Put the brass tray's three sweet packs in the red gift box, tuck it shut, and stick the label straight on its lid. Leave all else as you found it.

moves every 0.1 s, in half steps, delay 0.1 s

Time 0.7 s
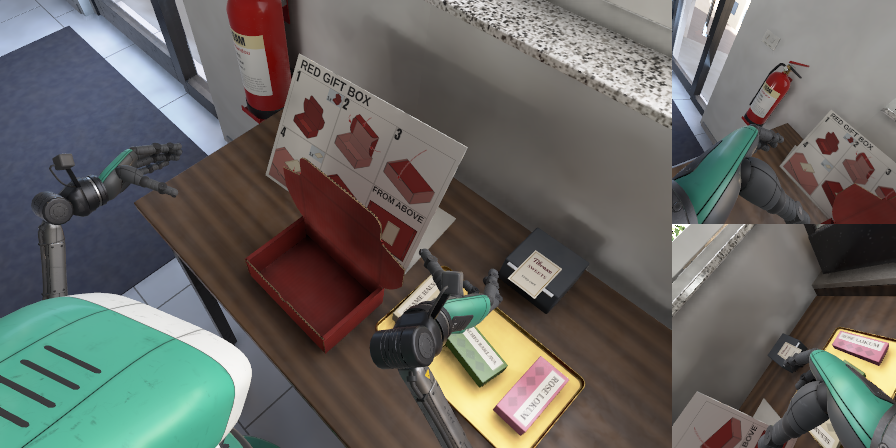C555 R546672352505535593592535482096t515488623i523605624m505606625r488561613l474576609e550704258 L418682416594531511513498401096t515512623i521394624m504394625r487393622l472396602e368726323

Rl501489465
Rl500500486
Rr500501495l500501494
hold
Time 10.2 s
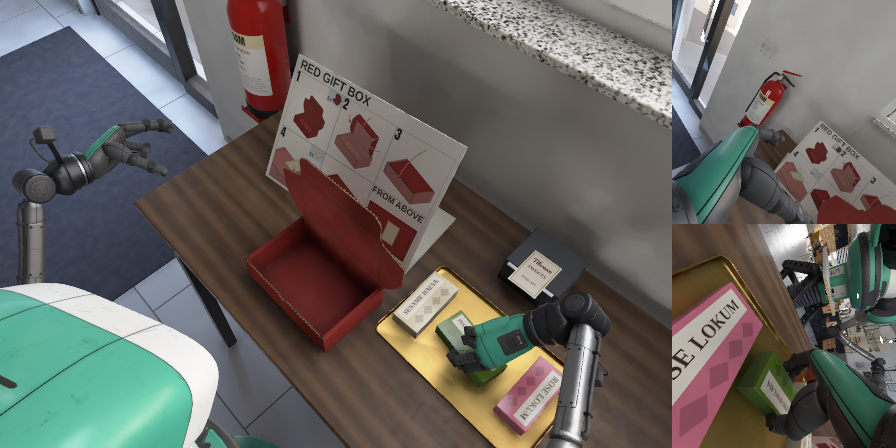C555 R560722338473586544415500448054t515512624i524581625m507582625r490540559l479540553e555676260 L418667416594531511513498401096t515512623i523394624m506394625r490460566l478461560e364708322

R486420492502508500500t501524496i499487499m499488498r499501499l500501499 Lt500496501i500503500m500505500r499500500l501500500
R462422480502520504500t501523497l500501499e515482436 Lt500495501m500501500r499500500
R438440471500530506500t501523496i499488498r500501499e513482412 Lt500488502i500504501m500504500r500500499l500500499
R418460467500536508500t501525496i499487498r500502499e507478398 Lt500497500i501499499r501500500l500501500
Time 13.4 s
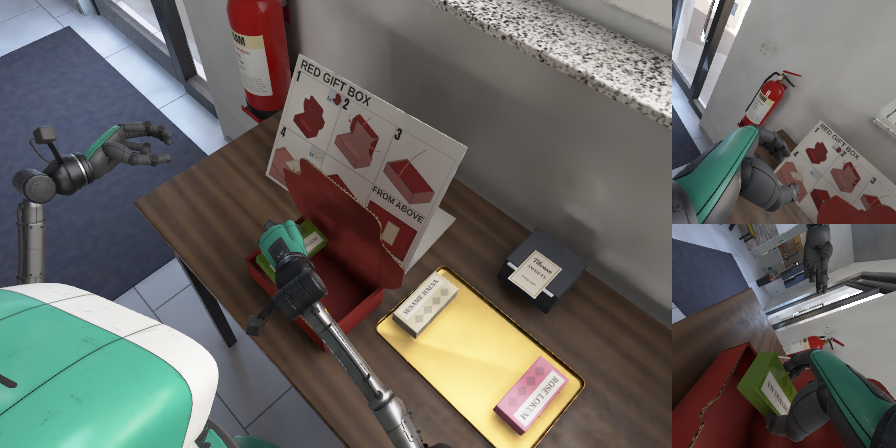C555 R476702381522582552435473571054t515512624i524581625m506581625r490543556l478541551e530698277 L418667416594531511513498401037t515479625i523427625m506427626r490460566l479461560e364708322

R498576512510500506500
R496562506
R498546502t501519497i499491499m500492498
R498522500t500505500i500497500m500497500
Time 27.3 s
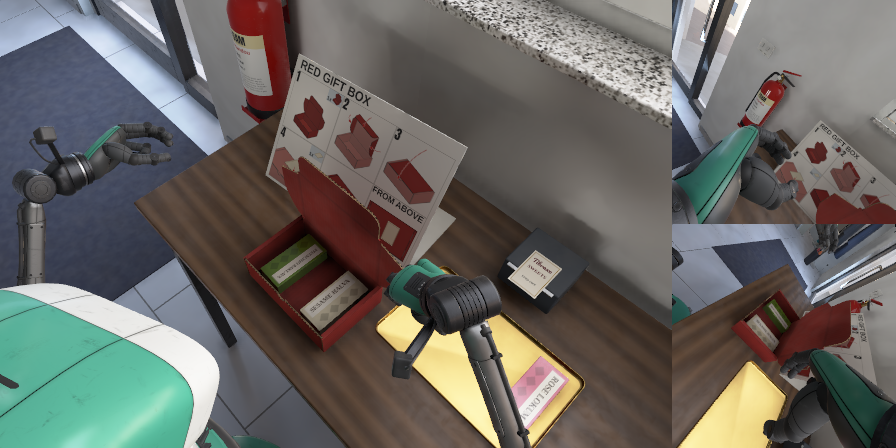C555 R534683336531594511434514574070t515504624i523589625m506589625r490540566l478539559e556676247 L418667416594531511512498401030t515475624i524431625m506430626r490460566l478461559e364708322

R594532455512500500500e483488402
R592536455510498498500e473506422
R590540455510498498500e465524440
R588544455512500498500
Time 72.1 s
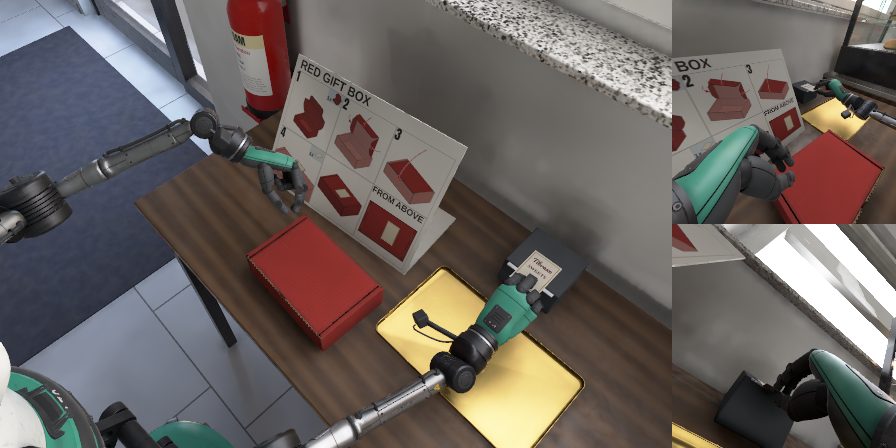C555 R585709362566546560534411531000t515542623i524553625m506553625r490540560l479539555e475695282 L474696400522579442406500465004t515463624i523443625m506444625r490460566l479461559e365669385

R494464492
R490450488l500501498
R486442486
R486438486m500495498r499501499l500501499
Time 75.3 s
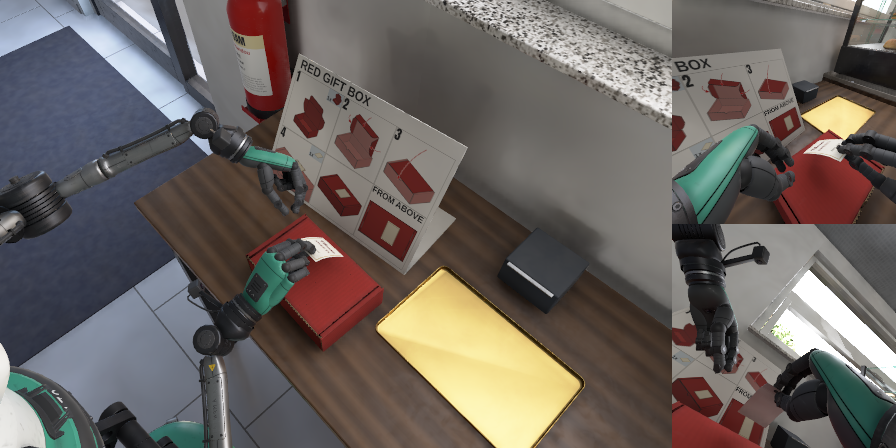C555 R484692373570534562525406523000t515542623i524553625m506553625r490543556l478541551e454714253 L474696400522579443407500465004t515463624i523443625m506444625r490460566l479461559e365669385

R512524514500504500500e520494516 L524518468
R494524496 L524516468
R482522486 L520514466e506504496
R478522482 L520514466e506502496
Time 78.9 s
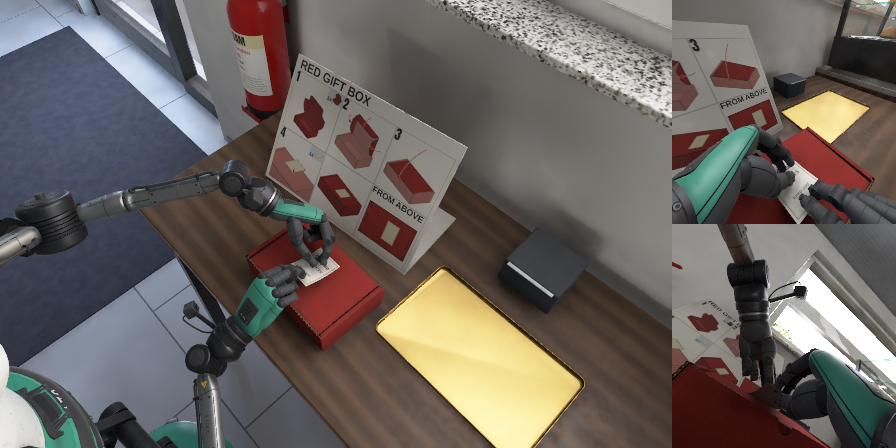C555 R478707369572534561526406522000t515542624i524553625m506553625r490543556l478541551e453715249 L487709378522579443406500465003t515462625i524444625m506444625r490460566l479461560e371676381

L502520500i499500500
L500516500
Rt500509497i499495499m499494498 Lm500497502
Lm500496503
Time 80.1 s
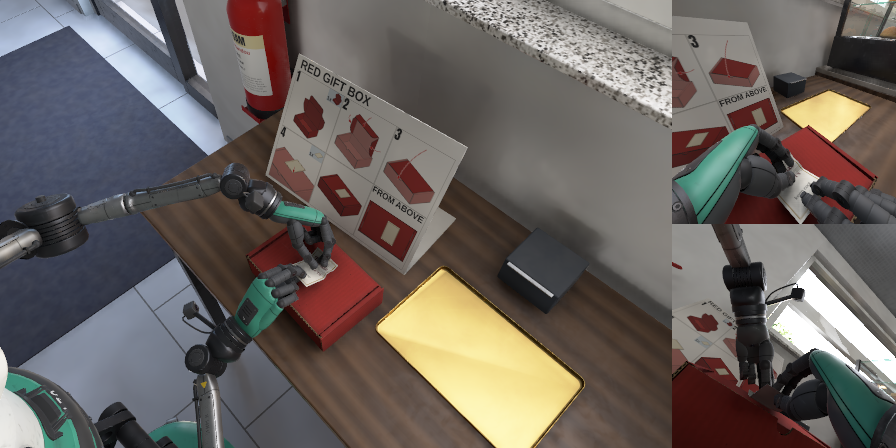C555 R478707368572534561526406522001t515539625i524554625m506555626r490543556l478541551e453715249 L487711378522579442406501465003t515463625i523444625m506446624r490460566l478461560e372677380

Ri500501500m500501500 Lm500490505
Rt500498499i500502500m500502500
Rt500497499i500503500m500502500 Lm501490505
Ri500502500m500502500 Lm501489505
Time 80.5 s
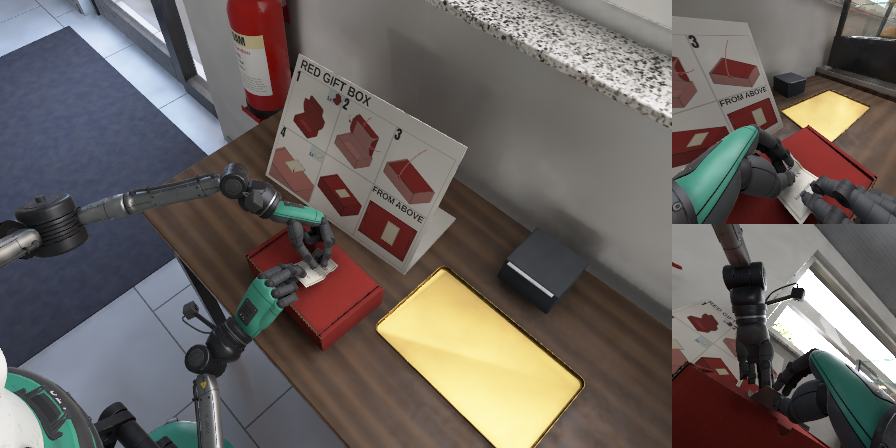C555 R478707368572534561526406522005t515536624i524556625m506557626r490543556l478541551e453715249 L487711378522579442406501465003t515463625i523444625m506446624r490460566l478461560e372677380

hold
Rt501498500i500502500m500503500r500499502l500499502 Lm500488505
Rr500500504l500499504
R502500502498500502500t501497500i500503500m500503500r500499504l500499503 Lm500487506
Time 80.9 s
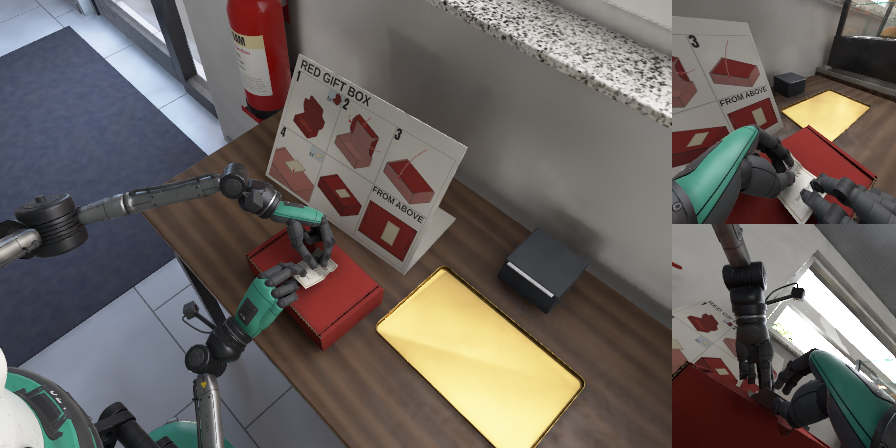C555 R478707368572534561526406522011t515533624i524558625m506559626r490542557l478541552e453715249 L487711378522579442406501465003t515463625i523444625m506446624r490460566l478461560e372677380

R502498502490500510500l501499505
R502496500482500520500t501497500i500503500m500502500r500497504e490504498
R500494500478500526500t501498500r500498504l501499504 Lm501486506e498498502
R498494500478500526500t500498500i500503500m500503500r500499505l500500502e498500508
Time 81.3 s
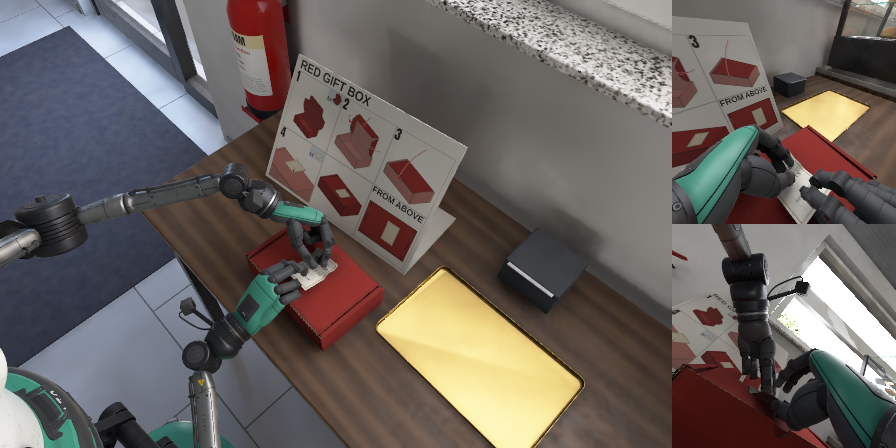C555 R478707368568546557535411530018t516529624i524562625m506562626r490540562l479539558e452715249 L487711378522579442406501465003t515463625i523444625m506446624r490460566l478461560e372677380

R498492500478500526500r500500502e512496514 Lm501485506
R496492498478500526500t500497500i500503501m500503500r500500502e518494518
R490492494478500526500i500503501m500503500e518494520 Lm500484506
R490492492476500526500t499498500i500503500e522492524
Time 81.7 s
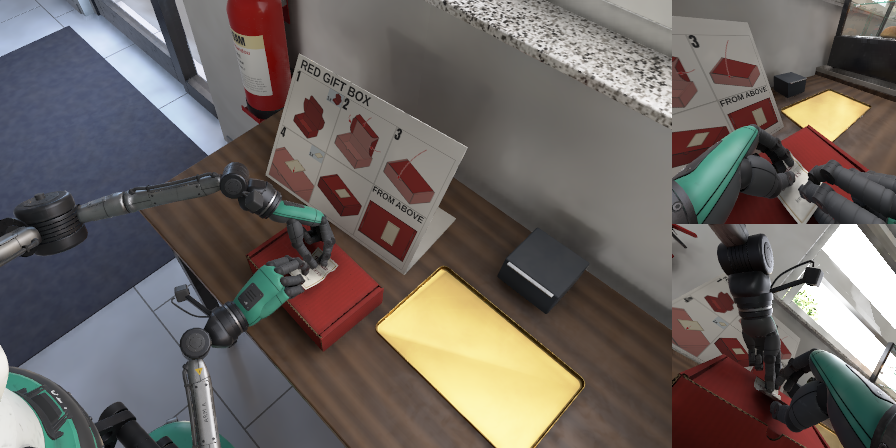C555 R478707368559564550549423541022t516528624i524564625m506565626r490540565l478539559e453715252 L487711379522579442406501465003t515463625i523444625m506445625r490460566l478461560e371677381

R492490494478498524500t499498500i500503500m500503500e524490528 Lm500485506
R492486494480498522500e526490530
R490476492484500518500t500497500i500504500m500504500e528486532
R492470492488500514500e528484530 Lm500485506
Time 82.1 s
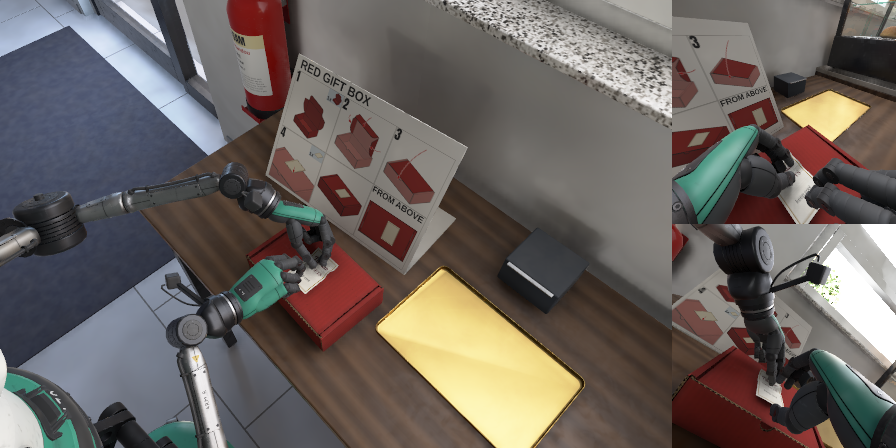C555 R474704365545581537562442553029t515525624i524568626m506568626r490540566l478539559e458713257 L487711379522579443406501465004t515463625i523444625m506444625r490460566l478461560e371677381

R496478496e518490520
Re506496508
R504500502498500502500
hold
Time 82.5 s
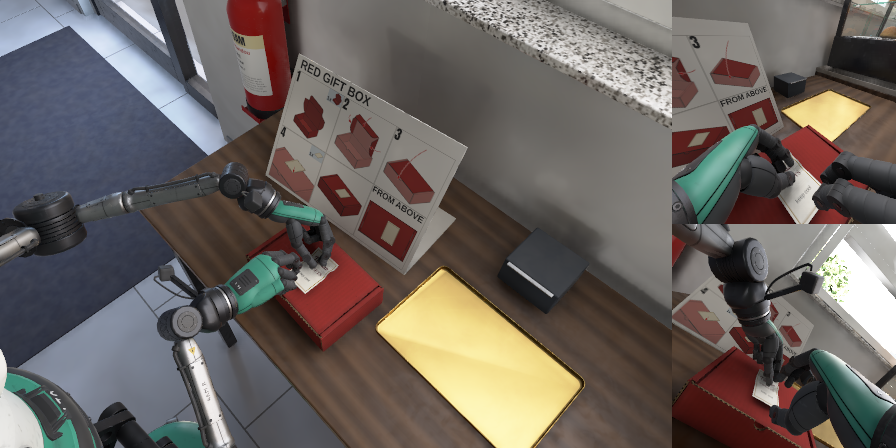C555 R473700364541585534564447555033t515523624i524571626m506571626r490540566l478539559e462711261 L487711379522579443406501465004t515463625i523444625m506444625r490460566l478461560e371677381

hold
R502502502
hold
R504504502 Lm501485506
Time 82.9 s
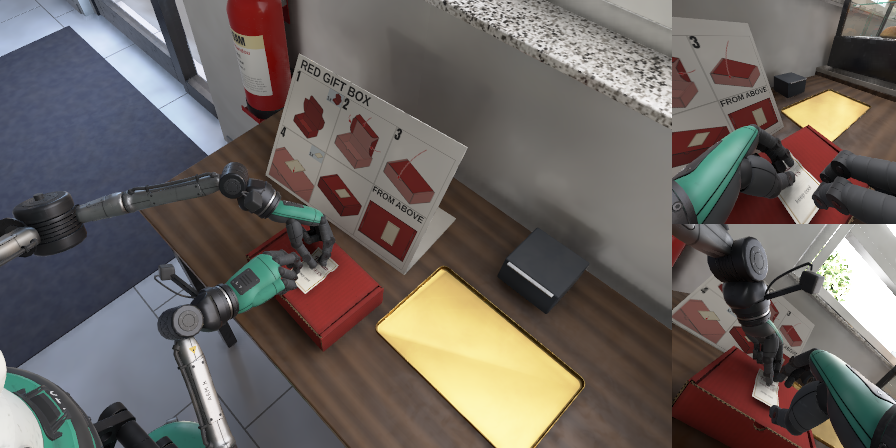C555 R473700364540585534564447555033t515523624i524571626m506571626r490540566l478539559e462711261 L487711379522579443406501465004t515463625i523444625m506444625r490460566l478461560e371677381

R506504504
hold
hold
hold
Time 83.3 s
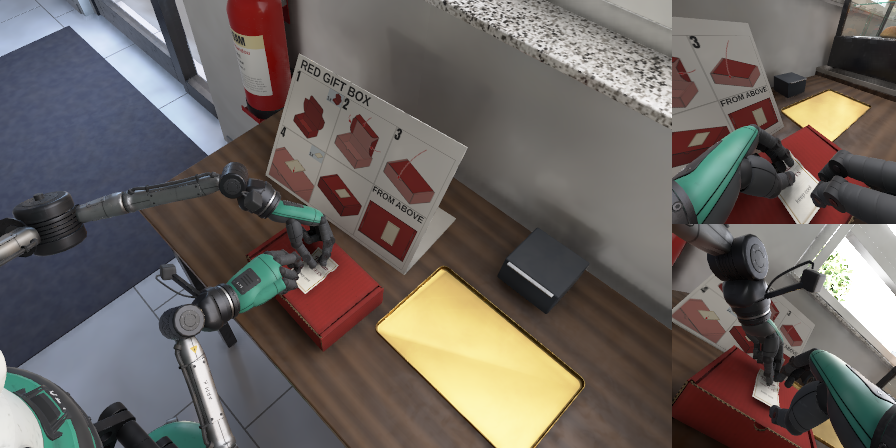C555 R473701364540585534564447555033t515523624i524571626m506571626r490540566l478539559e462711261 L487711379522579443406501465004t515463625i523444625m506444625r490460566l478461560e371677381

R524506478492492508500t500499500i500501500m500501500 L502508498
R546512454484482516500t500498500i500502500m500502500 L502502498m500485506
R553512440480476520500 L504502498
R550514442482476518500 Lm500490503
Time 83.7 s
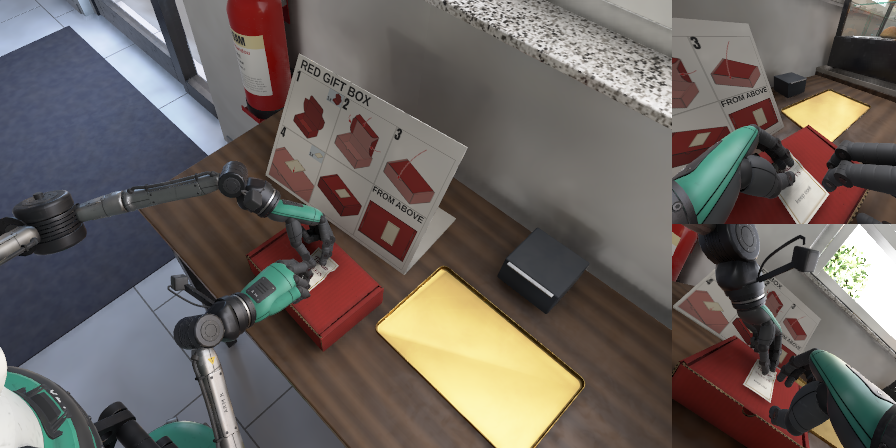C555 R479703358531590530563457564036t515522624i524572626m506572626r490540566l478539559e466710256 L487710379522579442406500465006t515463625i523444625m507439628r490460566l478461560e371676381

R538530456486482514500t500499500 Lm500492502
R524548474490490510500 L500506502m500496501
R512550488e506494464 L500508520m500498500
R504538496498498500500e502498476 L502508534m500499500
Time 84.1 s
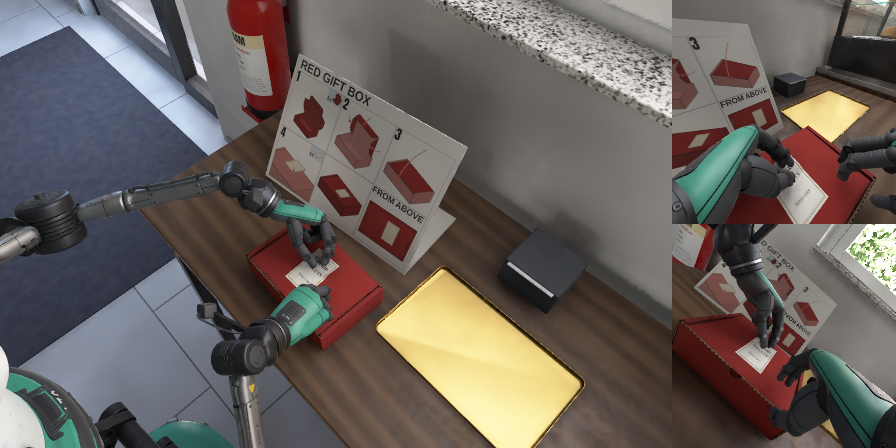C555 R485709350520595525559468575037t515521624i524573626m506573626r490540566l478539559e471708243 L487710379522579443406501465008t515463625i523444625m507436629r490460566l478461560e371676381

R500520500 L514508512m499501500
L524508482m499502500
R500510502 L520506472m499502500
L508506480m500501500
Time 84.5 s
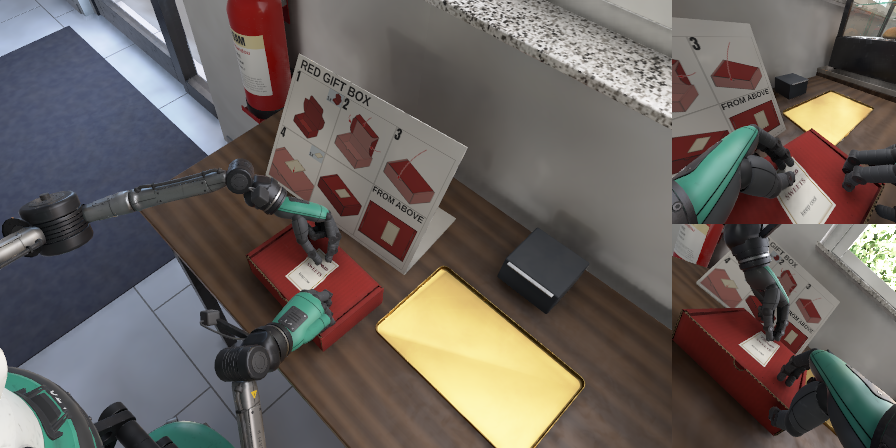C555 R485713349520595525558468575038t515521624i524573626m506573625r490540566l478539559e472708240 L490710380522579443406501465006t515463625i523444625m506441627r490460566l478461560e375676380

Rm501500501 L484506500
L468506514m501500500
L472508512m500502499
L488506496m500502499
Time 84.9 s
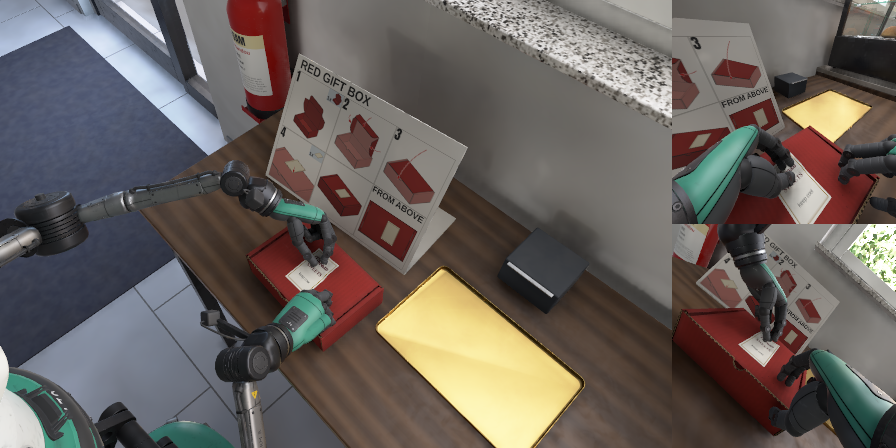C555 R486713349520595525558468575038t515521624i524573626m506573625r490540566l478539559e472708240 L487711379522579443406501465006t515463625i523444625m507440627r490460566l479461560e372676380

L510506476m499503499
L520504466
L506504478
Ri499501499 L484504498
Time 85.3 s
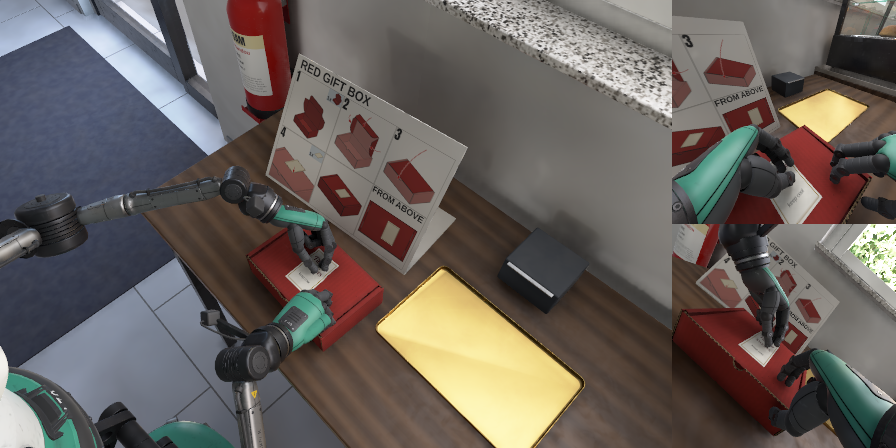C555 R486713349520595525558467575038t515521624i524573626m506573625r490540566l478539559e472708240 L488711375522579442406500465004t515463625i523444625m506445624r490460566l479461560e372677380

L464504518m500499501
Rm501501502 L458506522e460496512
Ri500500501 L478504498
L504506472
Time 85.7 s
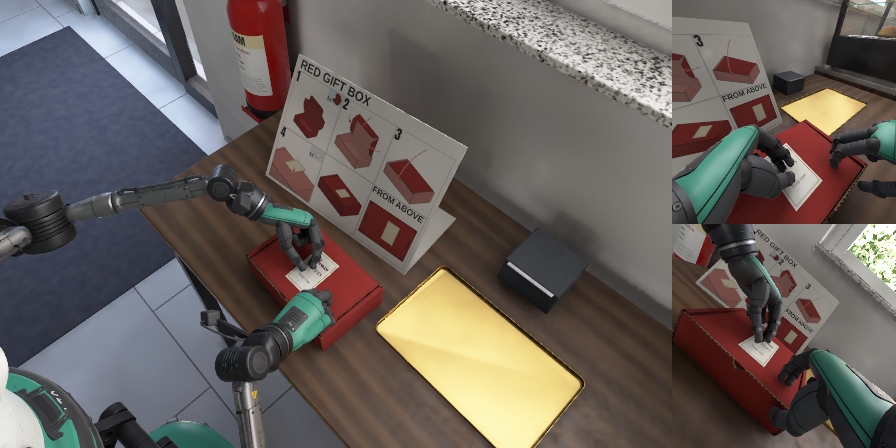C555 R486713349520595525558467575038t515521624i523574625m506573625r490540566l478539559e472708240 L482711377522579442406501465004t515463625i523444625m506443625r490460566l479461560e366677382

R500510502498500504500 L512506460500500502500
Rm500501502 L504504468
L482504492
R498512502 L466504514m500498501
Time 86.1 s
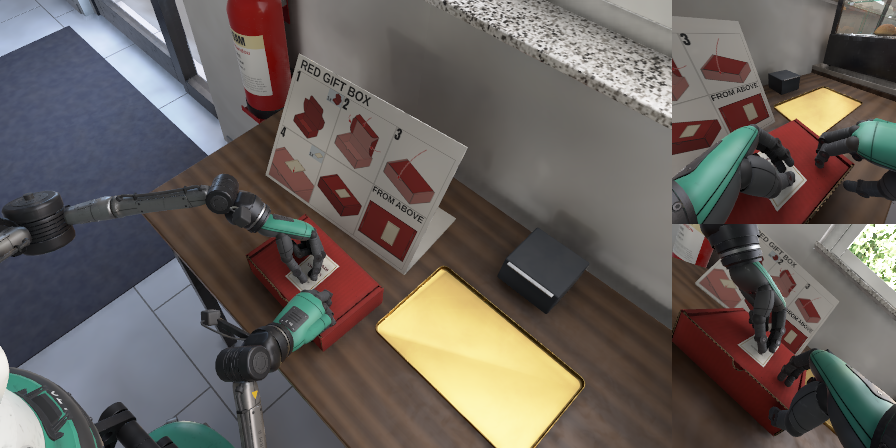C555 R486712349520595525558468575038t515521624i523574626m507573625r490540566l478539559e472708240 L482711370522579443406500465004t515463625i523444625m506445625r490460566l479461560e365678382

L468506512
Rm500502501 L482506496
L502506474
L512506462
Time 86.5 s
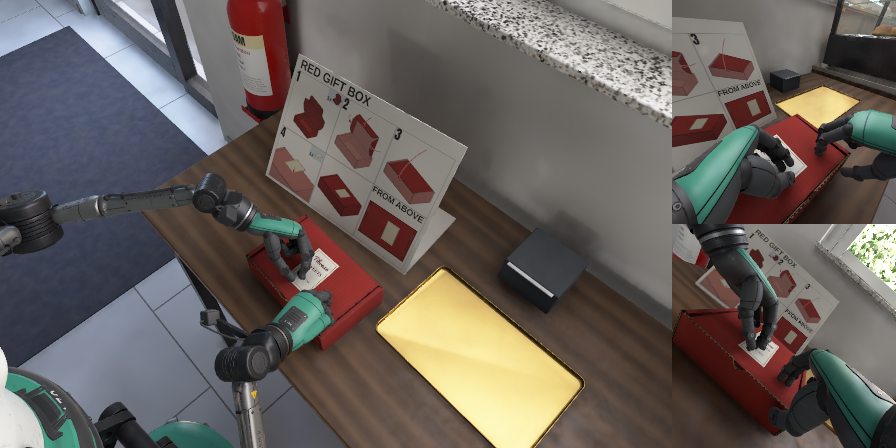C555 R485713349520595525558468575038t515521624i523574626m506573625r490540566l478539559e472708240 L477711371522579443406501465004t515463625i523444625m506444625r490460566l479461560e359678382

L504504478
L486504506m501498501
Rm501501502 L472504530m501498501
L468504538
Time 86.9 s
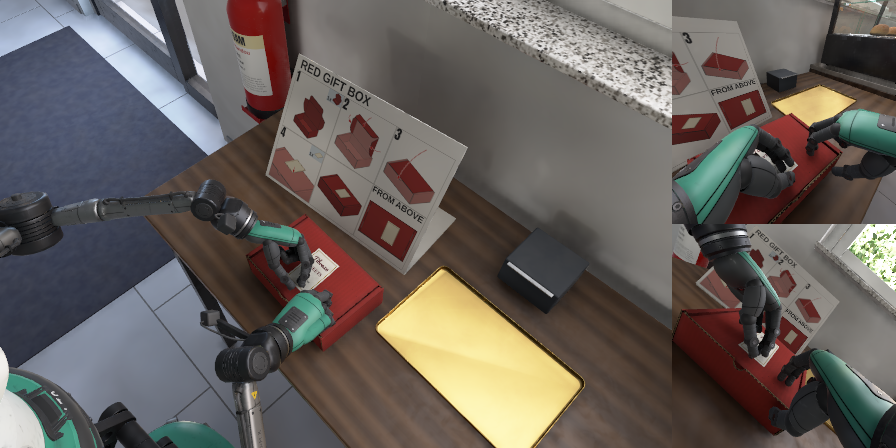C555 R485713349520595526558468575038t515521624i523574626m506574625r490540566l478539559e472708240 L476711368522579442406500465004t515463625i523444625m507443625r490460566l479461560e359678382

L480504528
hold
L500504504m499500500
hold
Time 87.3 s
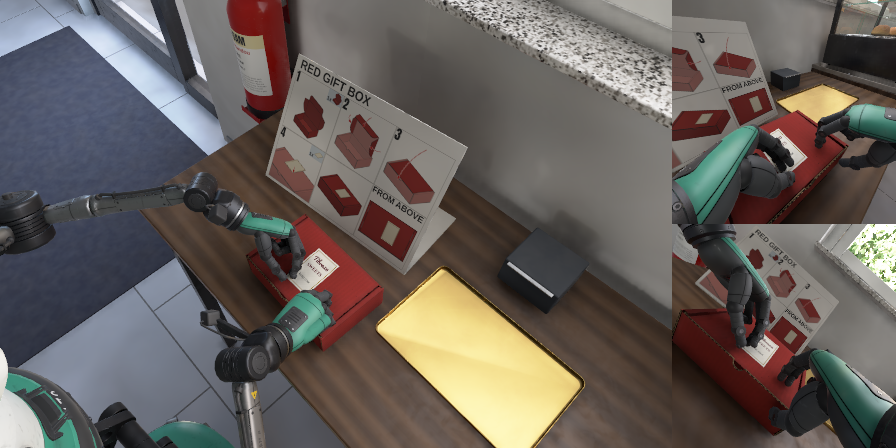C555 R486713349520595525558468575038t515521624i523574626m507573625r490540566l478539559e472708240 L472711372522579442406500465005t515463625i523444625m507443626r490460566l479461560e355678383

L502504506
L516504520
L532502536m500500501
Rm500501501 L540502542
L542502542m500498502
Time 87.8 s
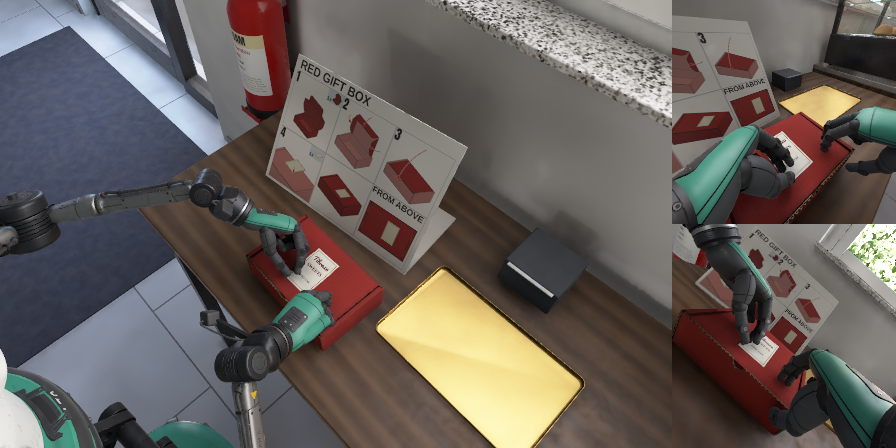C555 R486713349520595525558467575038t515521624i523574626m507574626r490540566l478539559e471708240 L474711374522579442406500465004t515463625i523444625m506445624r490460566l479461560e359678382

L544502542e550488496
L542502536m500496502e550486494
L536502514m500495502e538492492
L532502490m500494502e526498492
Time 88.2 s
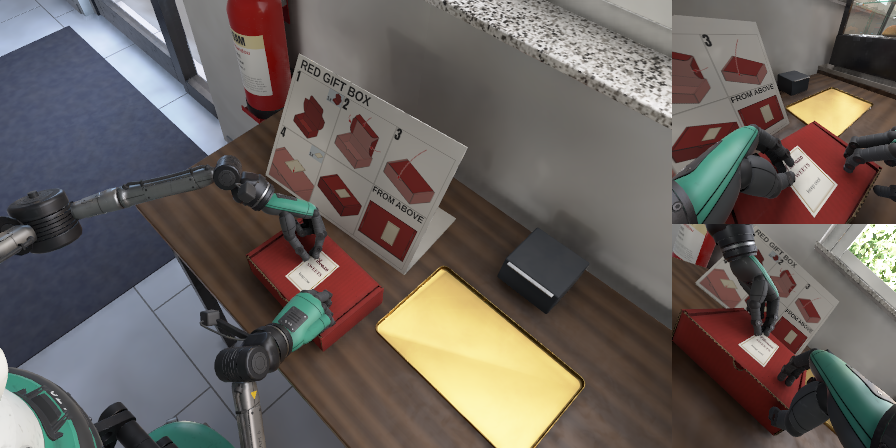C555 R485713349520595525558468575038t515521624i523574626m506574625r490540566l478539559e471708240 L483711383521579442406500465003t515463625i523444625m506447624r490460566l479461560e370676381

L528504476m500494502e520500494
L528504474m500494502
L528504472
L526504474m500495502
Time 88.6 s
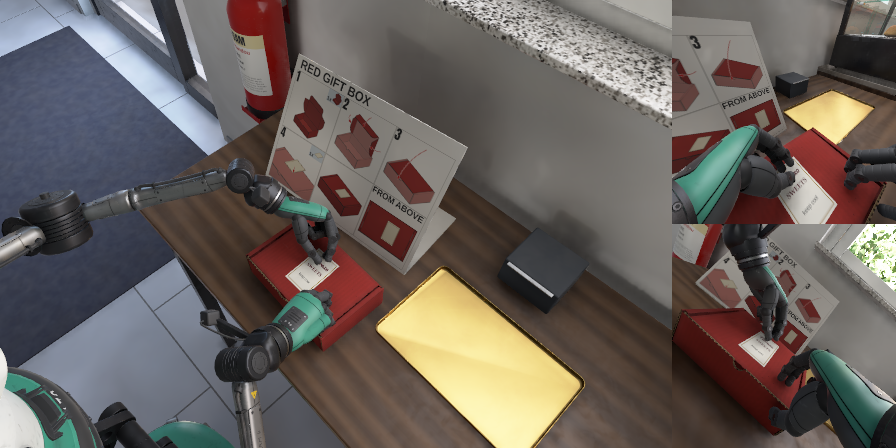C555 R485713349520595525558468575038t515521624i523574626m506574625r490540566l478539559e471708240 L490711380522579443406500465004t515463625i523444625m506444625r490460566l479461560e375675380

L516504484
L508504494
Lm501496502
Lm501496503
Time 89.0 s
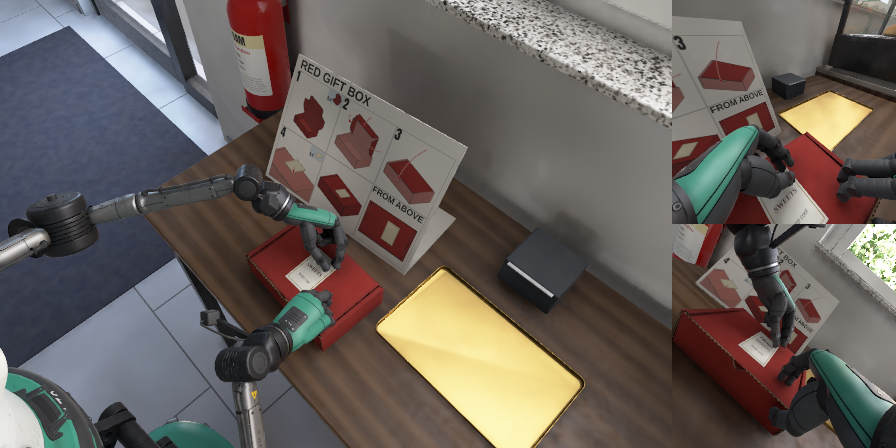C555 R485713349520595525558468575038t515521624i523574626m506574625r490540566l478539559e471708240 L493711377522579443406500465004t515463625i523444625m506443625r490460566l479461560e378675379

R500504502t500498500i501502500m501503502 L500498500t500502499i500498500m501494503
R502474498m501504502 L496468504
R504440494t500497500m501504501 L488436512m500495501
R508426484t500497500i500503500m500503499 L468432532t500503500i500497500m500500498
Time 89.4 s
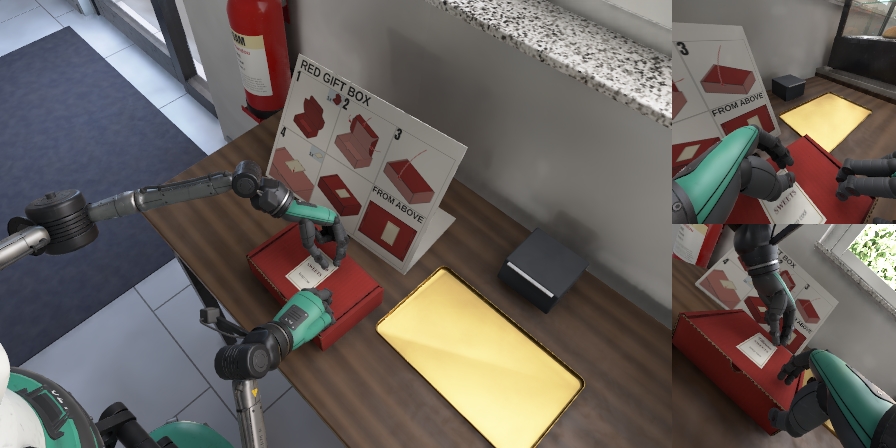C555 R486709348519595525558469575042t515519624i524575626m507577627r490540566l478539559e472708241 L493706377522579443406500465009t515464624i523442625m507438628r490460566l479461560e377675379

R512434472t500498500i500501500m499500499 L448450546t500503500
R516446464t500496500i500504500m499502499 L436466557t500503500i500497500e450486520
R520454460t500498500i500502499m500501499 L435476561t500503500i500497500m499499499e450486518
R522458460t500495500i500505500m500504500 L435480563t500503500i500497500m499498500e452488514
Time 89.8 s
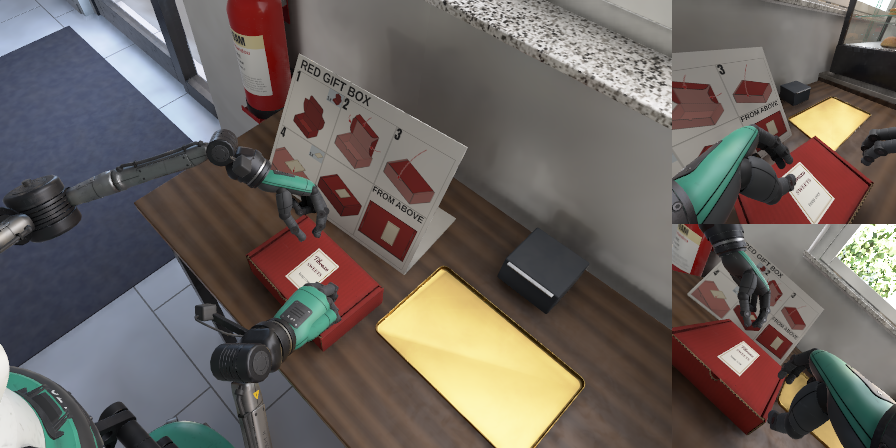C555 R489696342519595525558469575048t515515624i524578626m506578626r490540566l478539559e476705242 L482697388522579443407500464014t515467624i523439625m507438625r490460566l479461560e370670384

R520462462 L437480563t500503500i500497500m500497500e456490512
R512476476m500503500 L435480563t500503500i500497500m500497500e460490510
L438482559e466490506
R500498500 L462488536e480494502
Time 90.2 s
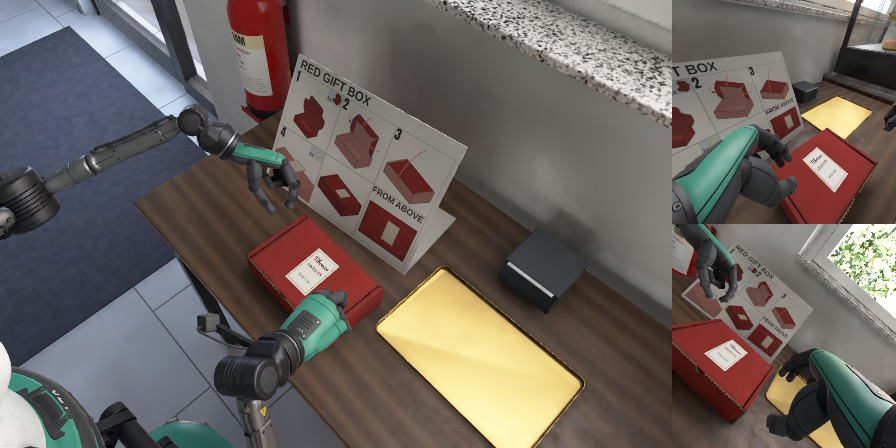C555 R492689336519595525558469575055t514512624i524582626m506582625r490540566l478539559e479703239 L468692401522579443407500464021t515471624i523435625m506435625r490460566l479461560e360668387

L486496512e494498502
L500500500500502500500
hold
hold
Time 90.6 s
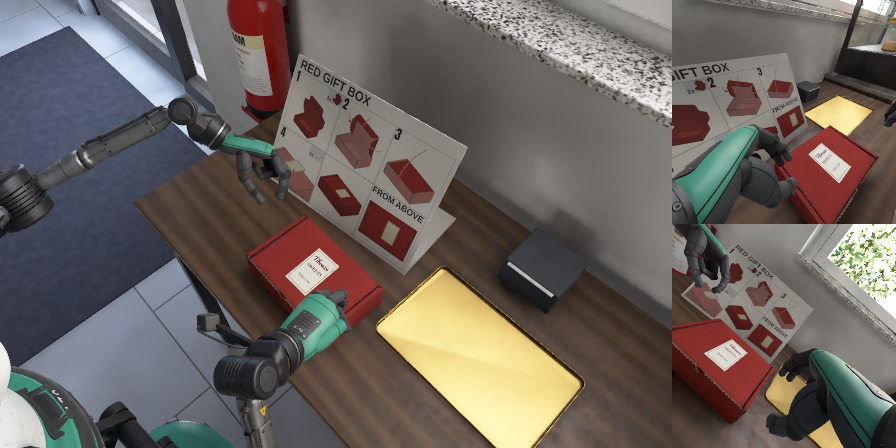C555 R492689336519595524558469575056t514512624i524582626m506583625r490540566l478539559e479703239 L465691404522579443406500465022t515472624i523435625m506435625r490460566l479461560e357667387

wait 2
R498500498
R498498498
R498498498
hold
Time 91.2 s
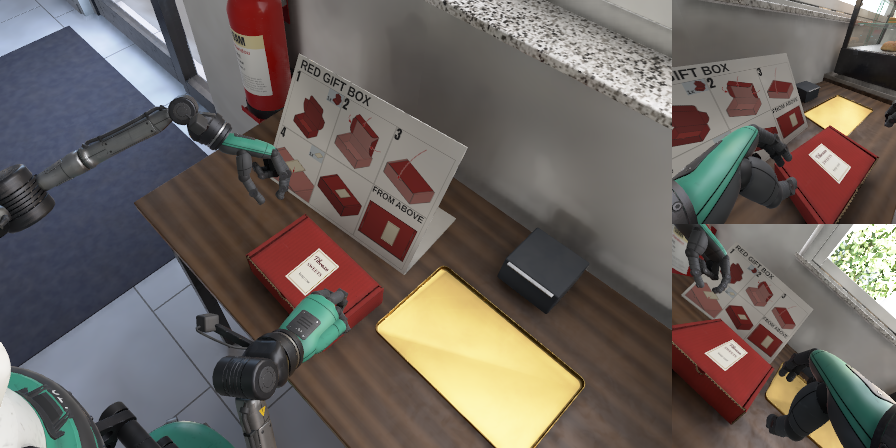C555 R492689336519595524558469575056t514512624i524582626m506583625r490540566l478539559e479703239 L465691404521579443406500465022t515472624i523435625m506435625r490460566l479461560e357667387

hold
hold
hold
hold
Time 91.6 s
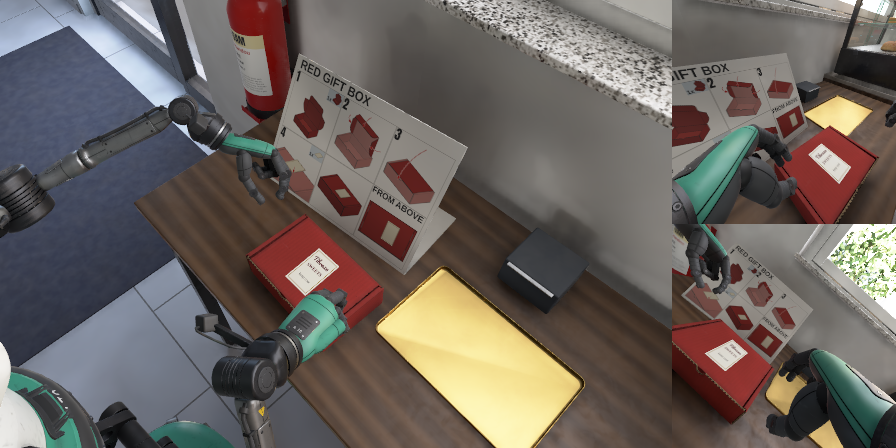C555 R491689336519595524558469575056t514512624i524582626m506583625r490540566l478539559e479703239 L465691404522579443406500465022t515472624i523435625m506435625r490460566l479461560e357667387

hold
hold
hold
hold
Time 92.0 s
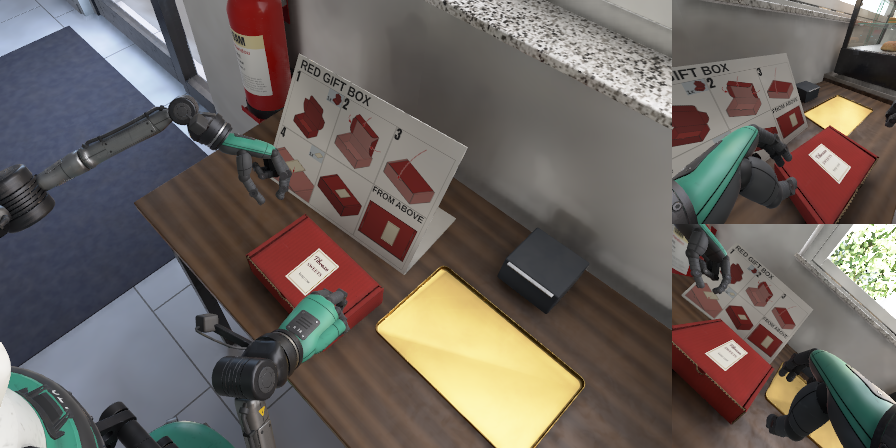C555 R491689336519595524558469575056t514512624i524582626m506583625r490540566l478539559e479703239 L465691404521579443406500465022t515472624i523435625m506435625r490460566l479461560e357667387

done
